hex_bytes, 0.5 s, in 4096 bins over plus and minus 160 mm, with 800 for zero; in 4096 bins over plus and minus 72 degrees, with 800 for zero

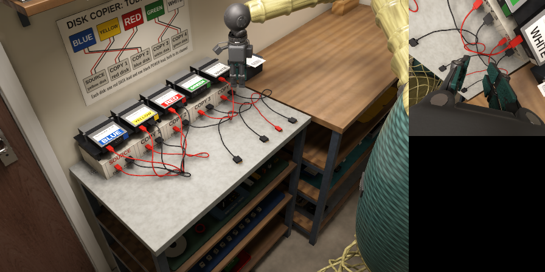R 75 690 1107, 1 100 0, 21 0 98, 39. Camera 861, -5 65 76, 100 7 0

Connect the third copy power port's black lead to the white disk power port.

60959B9757E280D221A69
